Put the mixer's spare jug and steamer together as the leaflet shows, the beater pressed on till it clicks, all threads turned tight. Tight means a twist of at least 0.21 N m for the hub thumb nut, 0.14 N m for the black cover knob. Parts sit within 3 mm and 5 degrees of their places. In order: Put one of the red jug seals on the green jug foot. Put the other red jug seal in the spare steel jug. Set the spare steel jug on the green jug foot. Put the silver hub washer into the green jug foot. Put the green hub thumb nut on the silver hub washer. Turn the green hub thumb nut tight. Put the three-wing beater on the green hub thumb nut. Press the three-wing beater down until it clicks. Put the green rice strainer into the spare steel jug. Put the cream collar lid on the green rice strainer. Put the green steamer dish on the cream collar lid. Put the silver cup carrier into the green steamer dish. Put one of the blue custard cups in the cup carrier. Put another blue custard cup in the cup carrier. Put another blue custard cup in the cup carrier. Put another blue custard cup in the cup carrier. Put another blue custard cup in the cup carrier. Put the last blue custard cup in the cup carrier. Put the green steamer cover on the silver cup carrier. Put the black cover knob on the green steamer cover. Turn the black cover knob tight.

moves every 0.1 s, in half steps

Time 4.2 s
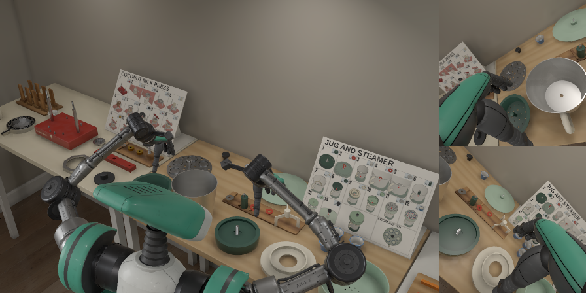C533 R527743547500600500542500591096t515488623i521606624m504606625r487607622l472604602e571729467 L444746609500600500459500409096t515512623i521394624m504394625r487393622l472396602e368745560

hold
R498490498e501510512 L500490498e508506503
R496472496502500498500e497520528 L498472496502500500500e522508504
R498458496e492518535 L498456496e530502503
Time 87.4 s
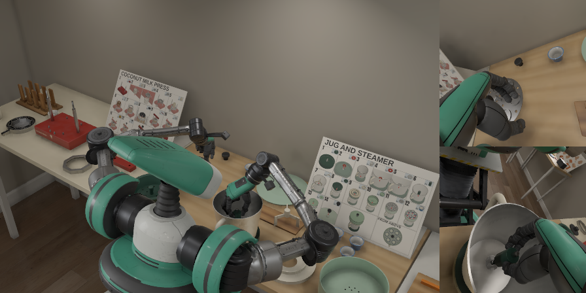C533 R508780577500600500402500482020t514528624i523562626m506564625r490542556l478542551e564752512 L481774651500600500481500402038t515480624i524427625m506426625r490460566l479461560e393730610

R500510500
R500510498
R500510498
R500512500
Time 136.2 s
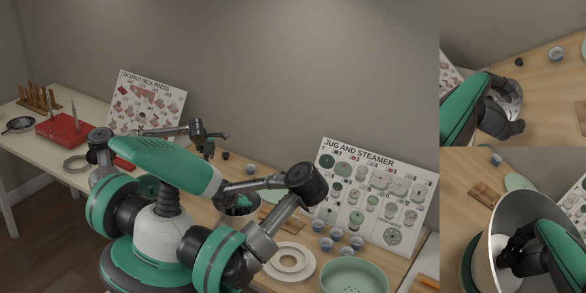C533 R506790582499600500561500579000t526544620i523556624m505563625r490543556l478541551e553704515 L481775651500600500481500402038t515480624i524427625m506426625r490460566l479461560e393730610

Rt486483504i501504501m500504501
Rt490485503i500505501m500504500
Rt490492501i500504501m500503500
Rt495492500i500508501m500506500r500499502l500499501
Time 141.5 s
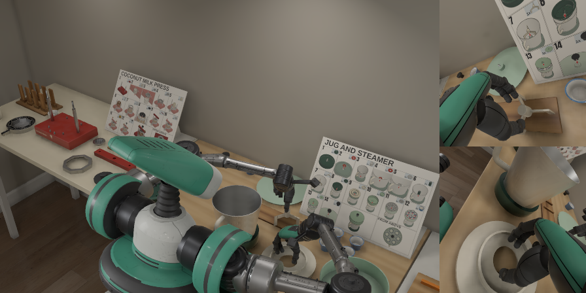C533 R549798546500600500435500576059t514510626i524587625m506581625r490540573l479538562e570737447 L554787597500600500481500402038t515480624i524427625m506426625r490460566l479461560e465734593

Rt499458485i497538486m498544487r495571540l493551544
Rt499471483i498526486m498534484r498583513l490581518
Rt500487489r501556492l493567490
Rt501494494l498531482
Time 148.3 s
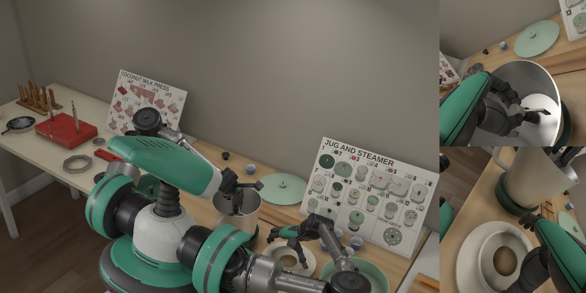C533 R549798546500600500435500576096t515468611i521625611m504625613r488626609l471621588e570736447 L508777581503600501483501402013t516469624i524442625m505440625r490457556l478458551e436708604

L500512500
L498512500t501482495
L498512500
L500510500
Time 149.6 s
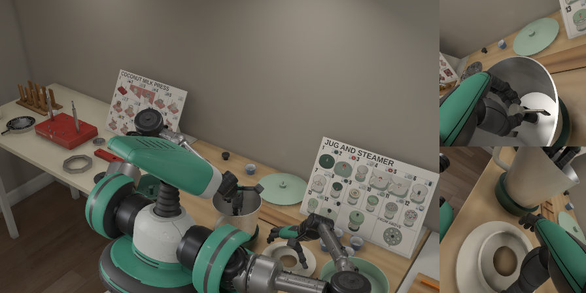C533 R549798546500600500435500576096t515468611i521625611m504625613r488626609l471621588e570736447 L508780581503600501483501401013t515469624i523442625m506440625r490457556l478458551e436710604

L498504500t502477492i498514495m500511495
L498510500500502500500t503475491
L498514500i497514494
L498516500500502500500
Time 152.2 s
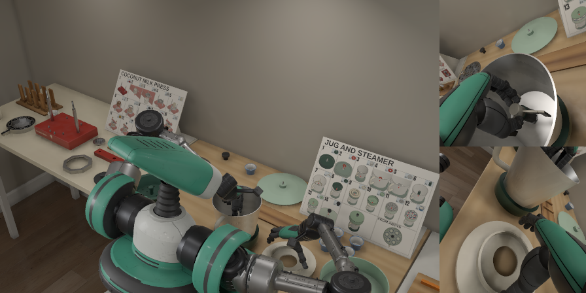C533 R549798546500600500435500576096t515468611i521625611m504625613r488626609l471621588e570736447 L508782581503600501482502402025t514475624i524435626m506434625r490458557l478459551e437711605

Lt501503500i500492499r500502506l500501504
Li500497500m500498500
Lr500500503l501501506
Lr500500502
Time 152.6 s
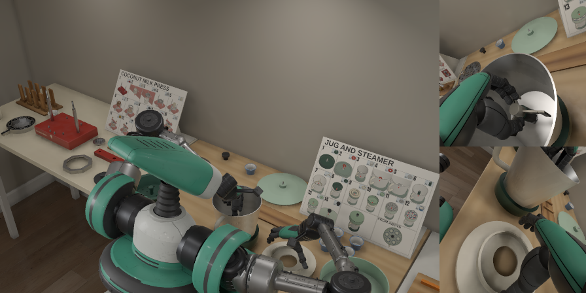C533 R549798546500600500435500576096t515468611i521625611m504625613r488626609l471621588e570736447 L508782581503600501482502402031t515476624i524430626m506431625r490460562l479461557e437711605

Lr500500502l501501504
Lr500500502
Lr500500502l500500501
Lr500500502
hold
L500498498t500497500i500503500m500503500
Lt500495500i500505500m500505500
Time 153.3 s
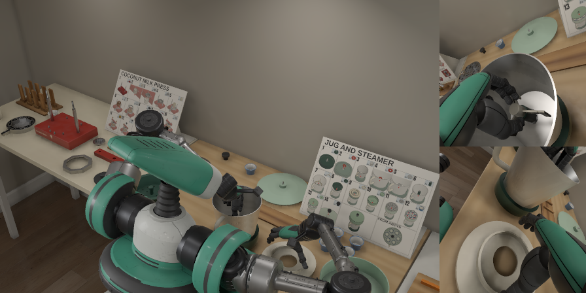C533 R549798546500600500435500576096t515468611i521625611m504625613r488626609l471621588e570736447 L508782580503600501482502402030t515476624i524431626m506431625r490460566l479461560e437711605

Li500506500
L500500500t500496500i500506500m500505500
Lt500496500i500506500m500505500
Lt500496500i500506500m500505500
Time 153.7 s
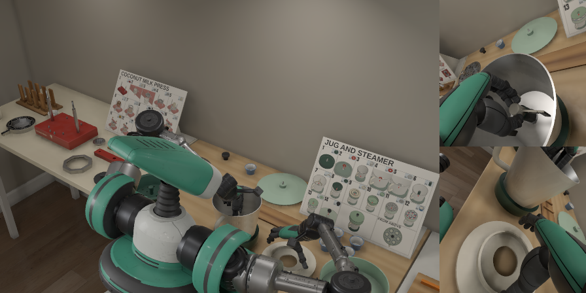C533 R549798546500600500435500576096t515468611i521625611m504625613r488626609l471621588e570736447 L508782580503600501482502402018t515470624i524438626m506437625r490460566l479461560e437711605

Lt500501500i500506500m500500499
Lt500496499i500503499m500503499
Lt501485496i499506497m500507497r500499498l500500498
Lt502481494i498508496m499509496r500500497l501500497
hold
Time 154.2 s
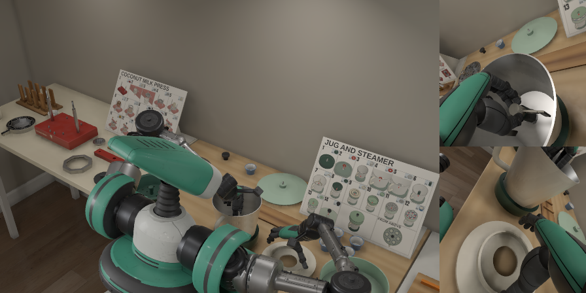C533 R549798546500600500435500576096t515468611i521625611m504625613r488626609l471621588e570736447 L508782580503600501482502402014t516469624i524441625m506439625r490460564l479461558e437711605

L500496500i498509497m500509496r500500497l501499497
L500492500m500509497r500500497
L500488500t501483495r500500497l500500498
L500486500t501481493i498510496m499511495r500500497l500500498
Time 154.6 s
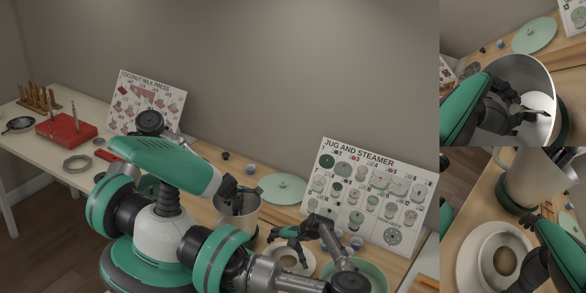C533 R549798546500600500435500576096t515468611i521625611m504625613r488626609l471621588e570736447 L508782580503600501481501402014t516468624i524441625m506439626r491460561l479460555e437711605

L500484500t502478492i498512496m500512495l500500498
L498486500t502476490i498513495m500513494r499499497l500499498
L498488500l500499498
Lt502476491i497511496
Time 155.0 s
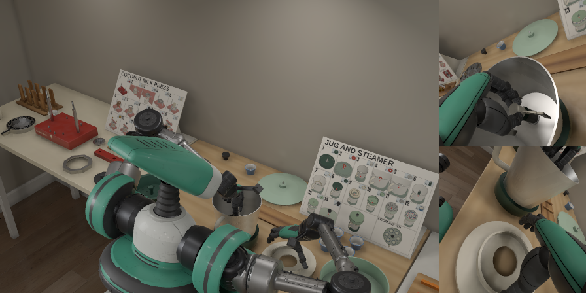C533 R549798546500600500435500576096t515468611i521625611m504625613r488626609l471621588e570736447 L508779580503600501482502402013t515468624i525442625m507439625r490459557l479459552e436710604

Lt502483495i497508498m499510496r500499499l500499499
hold
Li498508497r500498499
hold
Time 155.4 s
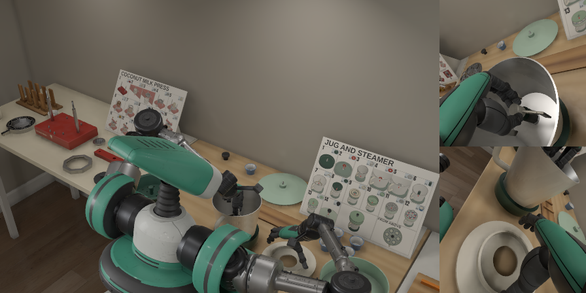C533 R549798546500600500435500576096t515468611i521625611m504625613r488626609l471621588e570736447 L508779580503600501482502402013t515468624i524442626m506439626r490458556l478458551e436710604

L498502498
hold
hold
Lt502480493i498509496m500511495
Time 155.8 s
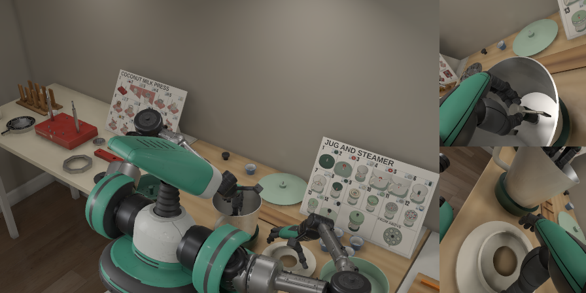C533 R549798546500600500435500576096t515468611i521625611m504625613r488626609l471621588e570736447 L508780580503600501482502402013t515468624i524442625m506439626r490457556l478458551e436710604

Lt502478492i498511496m499512495
Lt503475491i498512496m499513494
L498500498500492500500
L498500498500478500500
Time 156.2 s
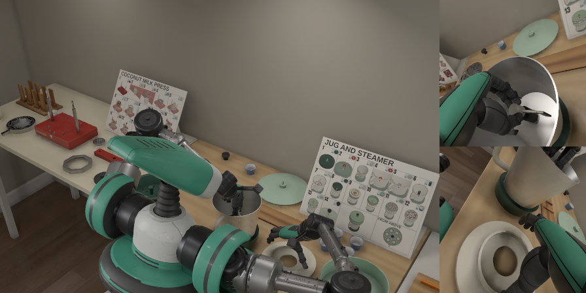C533 R549798546500600500435500576096t515468611i521625611m504625613r488626609l471621588e570736447 L508780580503600501483502401013t515468624i524442625m506439625r490457556l478458551e437710604

L498504500500476500500
L500508500e513496493
L498512500e506500497
L498514500e504504500
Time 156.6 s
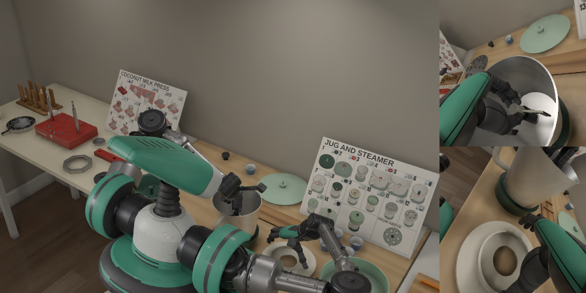C533 R549798546500600500435500576096t515468611i521625611m504625613r488626609l471621588e570735447 L508780580504600502494502400012t515468624i524442625m506439625r490457556l478458551e439710603

L498518500
L500518500
L498522500
L498524500
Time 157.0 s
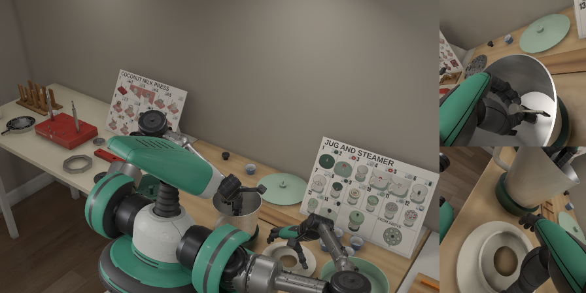C533 R548798546500600500435500576096t515468611i521625611m504625613r488626609l471621588e570735447 L508782580504600502494502400012t516468624i524442625m506439625r490457556l478458551e440711603

L498522500
hold
hold
L498506500
L498498500
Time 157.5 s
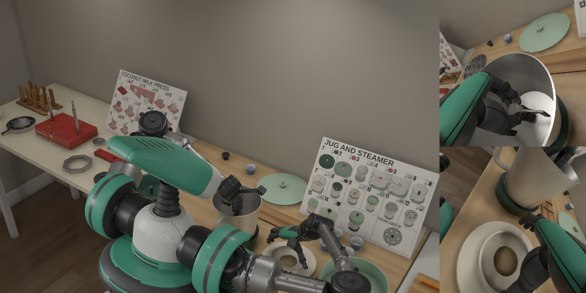C533 R549798546500600500435500576096t515468611i521625611m504625613r488626609l471621588e570735447 L508782580504600502494502400012t516468624i524442626m506439625r490457556l478458551e440711603

L498496500
hold
hold
L498494500
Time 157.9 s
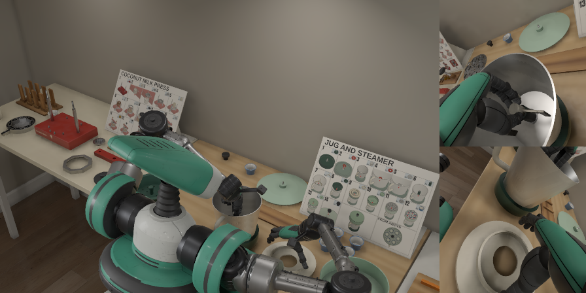C533 R549798546500600500435500576096t515468611i521625611m504625613r488626609l471621588e570735447 L508782580503600502494502400012t516468624i524442626m506439625r490457556l478458551e440711603

L498490500
L498488500
L498486500
L498486498
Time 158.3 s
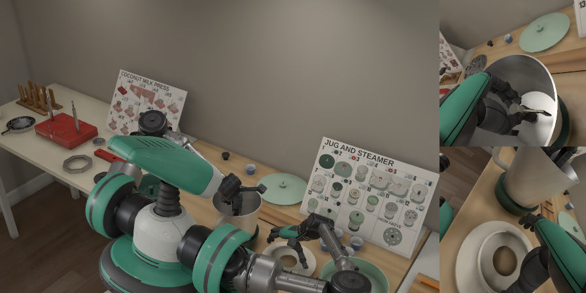C533 R549798546500600500435500576096t515468611i521625611m504625613r488626609l471621588e570735447 L508781580503600502494502400013t516467624i524441626m506439626r490457556l478458551e439711603

L498486498
L498488500
hold
Lt501484494i498509496m500510495
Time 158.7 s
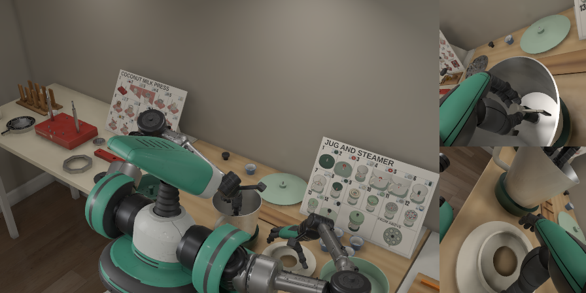C533 R549798546500600500435500576096t515468611i521625611m504625613r488626609l471621588e570735447 L508779580503600502494502400013t516467624i524441626m506439626r490457556l478458551e439710603

hold
Lm500510496
L500500498500506504500i498508497m500509496
L500502498501514506500
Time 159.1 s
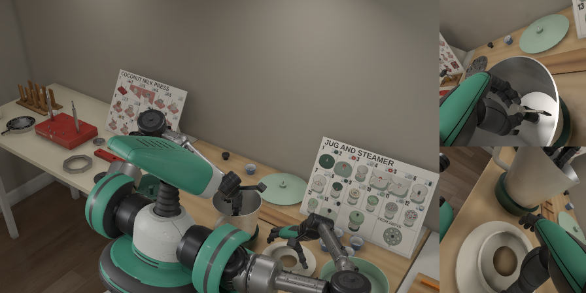C533 R549798546500600500435500576096t515468611i521625611m504625613r488626609l471621588e570735447 L508779580502600502491502400013t516468624i524442625m506439625r490457556l478458551e439710603

L500506498
L498510500t501481494m500510496
L498514498t502478492i498510497m500511495
L498516498500500502500t502475490i498512496m500513494
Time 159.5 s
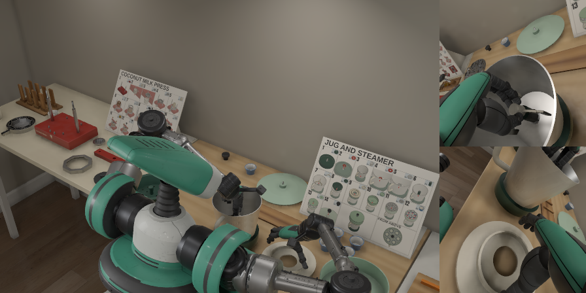C533 R549798546500600500435500576096t515468611i521625611m504625613r488626609l471621588e570735447 L508781580501600503488503401013t516468624i524442625m506439625r490457556l478458551e439710603

L498518500
L498520500t502476491m499513494
L498522498e506504499
L498524498e506502499
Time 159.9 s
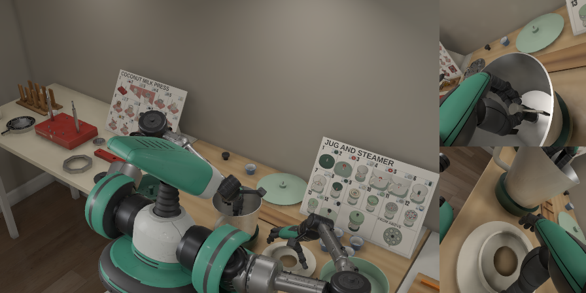C533 R548798546500600500435500576096t515468611i521625611m504625613r488626609l471621588e570735447 L508783580501600503488503401012t516467624i525442625m506439625r490457556l478458551e440711603

hold
hold
hold
L496506500
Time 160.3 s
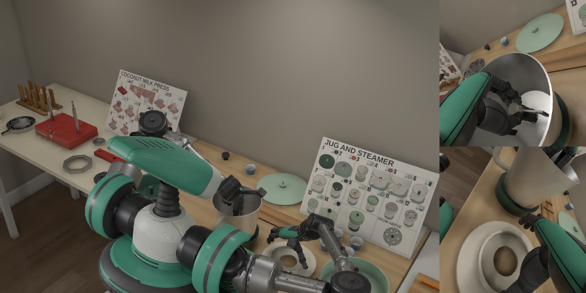C533 R548798546500600500435500576096t515468611i521625611m504625613r488626609l471621588e570735447 L508783580501600503488503401012t516467624i525442625m506439625r490457556l478458551e440710603

L496498500
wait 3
Lt501488497i498506498m500507498
Lt500501500i500501500m500501500
Li500499500m500499500
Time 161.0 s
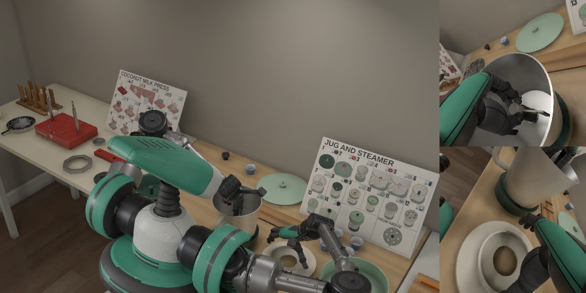C533 R549798546500600500435500576096t515468611i521625611m504625613r488626609l471621588e570736447 L508782580500600502488502401014t516468624i525441626m506438626r490457556l478458551e440710603

L498500498t500501500i500499500m500499500
Lt500501499i500498499m500498499
Lt500502499i500498499m500498499
L498500500t499507500i499490499m500492499r500501504l500501501
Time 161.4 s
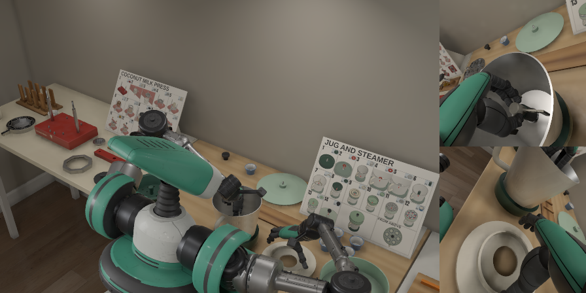C533 R549798546500600500435500576096t515468611i521625611m504625613r488626609l471621588e570736447 L508782580500600502488502401018t516470623i526439625m506435625r490457556l478458551e440710603

Lt499506501i499489500m500493500l501502505
Li498493501m500497501r500503504l500501504
Li499499501r500501505l500501503
Lm500501500r500501505l500500502
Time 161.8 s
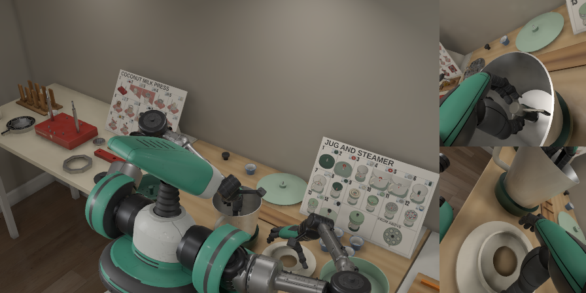C533 R549798546500600500435500576096t515468611i521625611m504625613r488626609l471621588e570735447 L508782580500600502488502401032t515476624i524429626m506430626r490460562l478460555e440710603

Lr500500504
Ll500500502
Lr500500501
Ll500500502
Ll501500501
Ll501500501
L502498500
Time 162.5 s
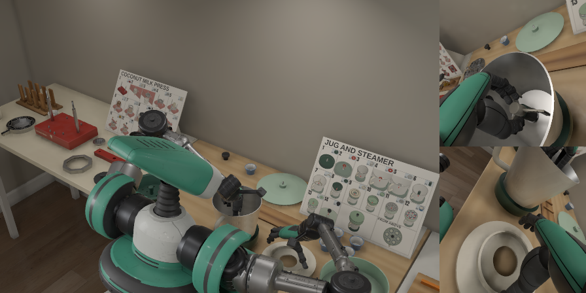C533 R549798546500600500435500576096t515468611i521625611m504625613r488626609l471621588e570735447 L508782580500600502488502401031t515476624i524430626m506430625r490460566l479460559e440710603

hold
hold
hold
L498476500
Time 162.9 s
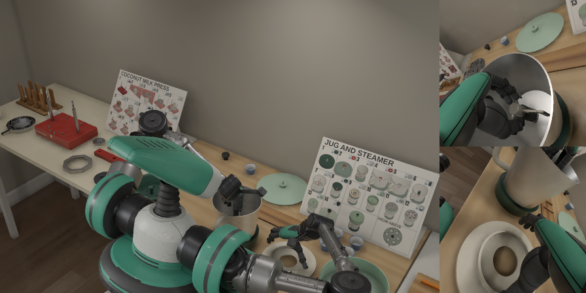C533 R549798546500600500435500576096t515468611i521625611m504625613r488626609l471621588e570735447 L508782580500600502488502401031t515476624i524430626m506430625r490460566l479460559e440710603

L498450500
L500424500
L500414502t500502500i500498499m500497500e477466492
L491426507e470470495
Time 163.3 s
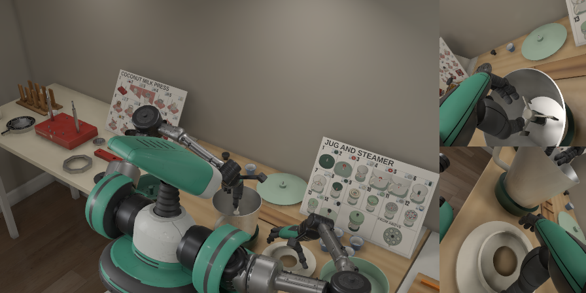C533 R549798546500600500435500576096t515468611i521625611m504625613r488626609l471621588e570736447 L508766580500600502488502401034t515477624i524429625m506429625r490460566l479460559e436705602

L478448514t500502500i500498500m500498500e462480502
L454468533e436494515
L432480553500502500500e407506524
L415490565500506500500e383518526
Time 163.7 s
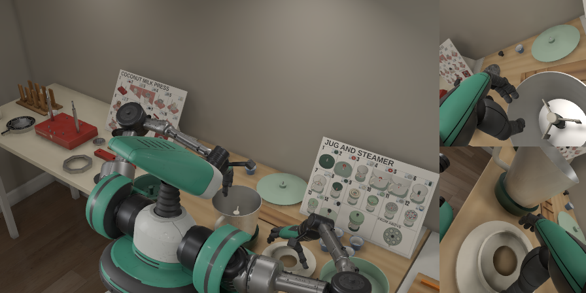C533 R549798546500600500435500576096t515468611i521625611m504625613r488626609l471621588e570736447 L497760588500600502487502401036t515478624i524428626m506428625r490460566l479460559e423703604

L408498569500510500500e367530520
L408508569500514500500e360546511
L410518569498516502500e359558499
L412526567500518502500
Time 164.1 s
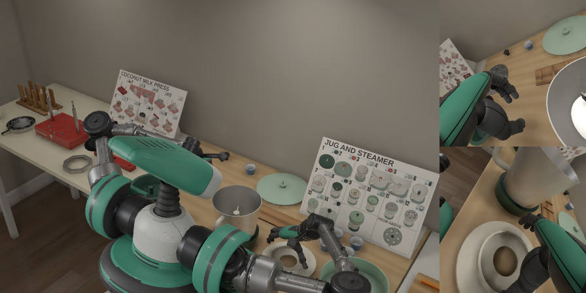C533 R549798546500600500435500576096t515468611i521625611m504625613r488626609l471621588e570736447 L478763602500600501476501403036t515478624i524428626m506428625r490460566l479460559e395712606

L412530567500518502500
L412534567500520500500
L414538567500522500500
L414542567500522500500
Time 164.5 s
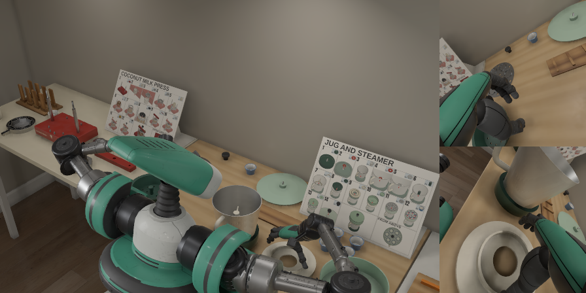C533 R549798546500600500435500576096t515468611i521625611m504625613r488626609l471621588e570736447 L460770616501600501462501408036t515478624i524428626m506428625r490460566l479460559e368730597

L417544566500520502500
L417544566500520502500
L419546566500520500500e444558420
L417548566500520500500e456552425
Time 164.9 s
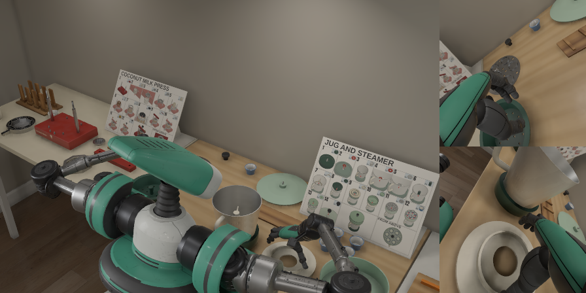C533 R549798546500600500435500576096t515468611i521625611m504625613r488626609l471621588e570736447 L443780629500600500449500414036t515478624i524428626m506428625r490460566l479460559e352744580

L419548566500518500500
L421548564500514500500
L425548559500512500500
L441540546
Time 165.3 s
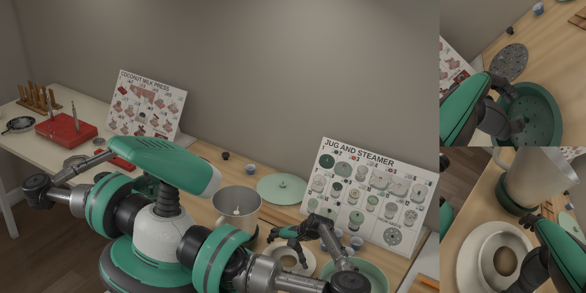C533 R549798546500600500435500576096t515468611i521625611m504625613r488626609l471621588e570735447 L427790642500600499440500420036t515478624i524428626m506428625r490460566l479460559e347749570

L460530532e497512488
L480516516
hold
hold
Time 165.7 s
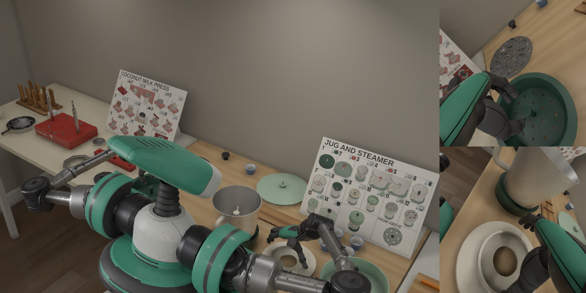C533 R549798546500600500435500576096t515468611i521625611m504625613r488626609l471621588e570735447 L423793645500600500440500420036t515478624i524428626m506428625r490460566l479460559e347751568

hold
hold
L505516492
L509534487
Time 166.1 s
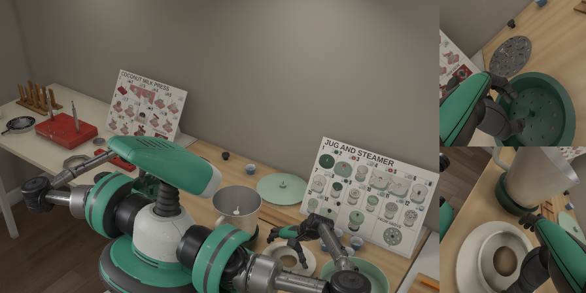C533 R549798546500600500435500576096t515468611i521625611m504625613r488626609l471621588e570735447 L423795644500600500440500420036t515478624i524428626m506428625r490460566l479460559e347751568

L507542489
L502536496
L500524500
hold
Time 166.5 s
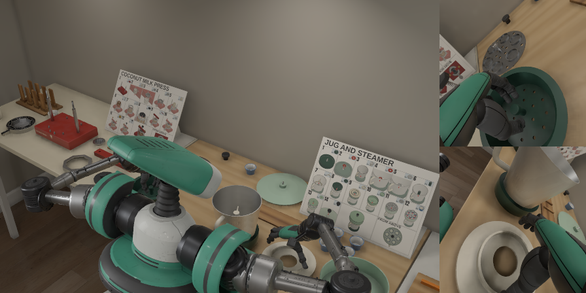C533 R549798546500600500435500576096t515468611i521625611m504625613r488626609l471621588e570735447 L424802643500600500440500420036t515478624i524428626m506428625r490460566l479460559e346750567

L500500498
Lt500497500i500503500m500502500
Lt500494500i500506500m500505500
hold
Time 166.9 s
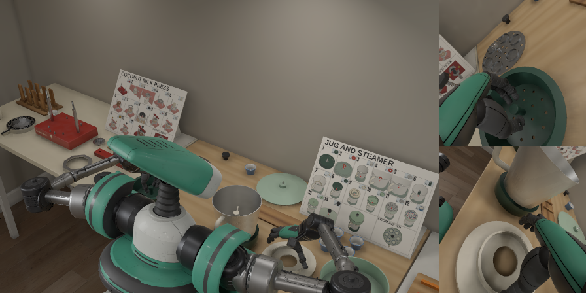C533 R549798546500600500435500576096t515468611i521625611m504625613r488626609l471621588e570735447 L424801643500600500440500420028t515474624i524432626m506431625r490460566l479460559e346750567

Lt500495500i500506500m500505500
Lt500496500i500506500m500505500
Lt500496500i500506500m500505500
Lt500496500i500506500m500505500
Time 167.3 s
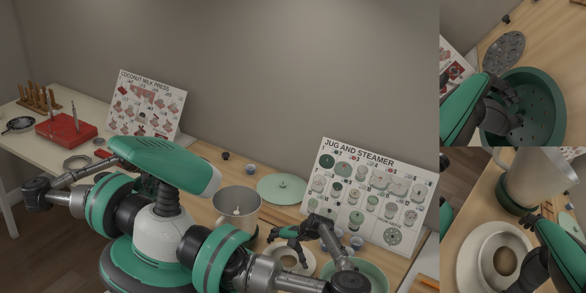C533 R549798546500600500435500576096t515468611i521625611m504625613r488626609l471621588e570735447 L424801643500600500440500420017t515470625i524439626m506437625r490460566l479460559e346750567

Lt500496500i500506500m500505500
Lt499500500i499502500m500505500
Lt500496499i499503499m500501499
Lt501487496i498507498m500504498r500500498l500500499
Lt502482494i499508497m500505497r500500497l500500497
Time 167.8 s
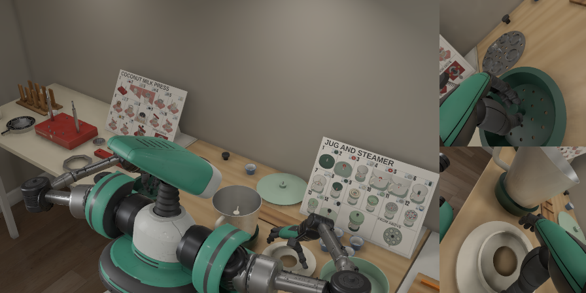C533 R549798546500600500435500576096t515468611i521625611m504625613r488626609l471621588e570735447 L424801643500600500440500420013t515468624i524442626m506440625r490460565l479460558e346750567

Lm500506497r500500497
Li498509497m499507497r500500497l501499498
Lt501484495m499508497r500500497l501499498
Lr500500497l501499498
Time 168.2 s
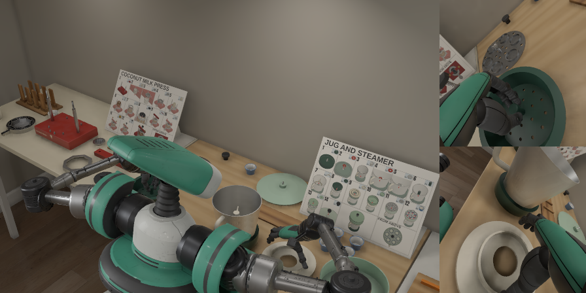C533 R549798546500600500435500576096t515468611i521625611m504625613r488626609l471621588e570735447 L424801643500600500440500420012t515467624i524442626m506440625r490460561l479459555e346750567

Lt502483495r500500497l500500498
L500496500t502482494i498510496r500499497l500500498
L502476498l500500498
L507452495t502481494m500508496r500499498l500499498
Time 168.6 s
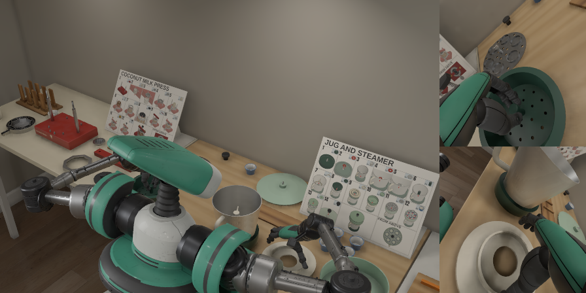C533 R549798546500600500435500576096t515468611i521625611m504625613r488626609l471621588e570735447 L424799642500600500440500420011t515467624i524442626m506440625r490459558l479459552e346750567

L524430482500498500500t503480493i498510496m500509496e505502511
L542416468500496500500t503479493i498511496m500510496r499499499l500499499e508496521
L557414456500494500500e515490534
L564422448500494502500r499498499
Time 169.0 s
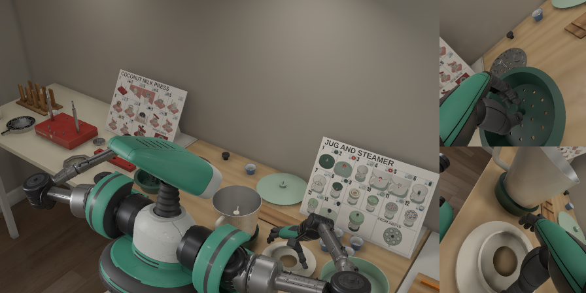C533 R549798546500600500435500576096t515468611i521625611m504625613r488626609l471621588e570736447 L434782636500600500443500418011t515467624i524442626m506440625r490458556l478458551e348749571

L568428447500492500500t502479492
L572434443500490500500
L575436441500490500500
L577440440498490502500
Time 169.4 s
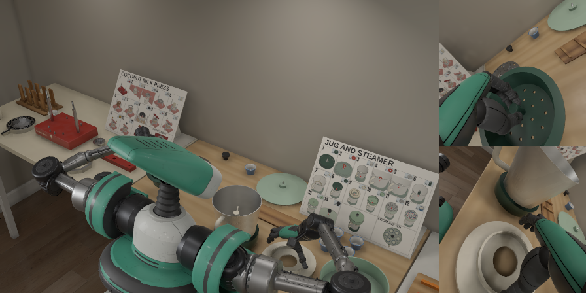C533 R549798546500600500435500576096t515468611i521625611m504625613r488626609l471621588e570736447 L449769624500600501449501414011t515467624i524442626m506440625r490457556l478458551e354742583

L577444440498490500500
L579448438500490500500
L581454436500490500500e582424563
L581460434500490500500e595418554
